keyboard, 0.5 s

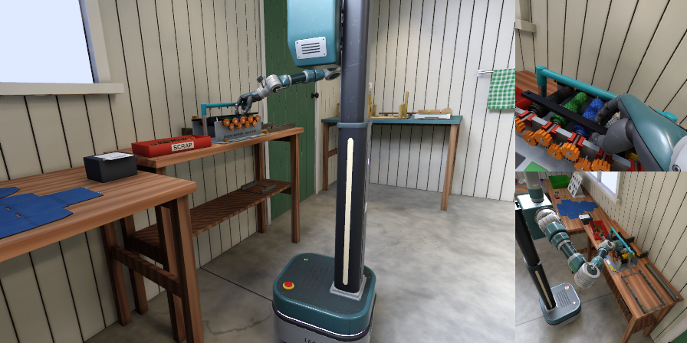R -92 68 1499, -45 87 -21, -79 -28 55, 18, tips 15 31 124, 24 62 125, 7 65 126, -10 43 56, -22 42 51. Base. Camera 1015, -1 25 97, 100 4 0

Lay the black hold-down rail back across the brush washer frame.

> a1 s1 i1 l1 z7 thumb 0 -2 0 index 0 2 0 ring 1 -2 8 little 0 -1 6
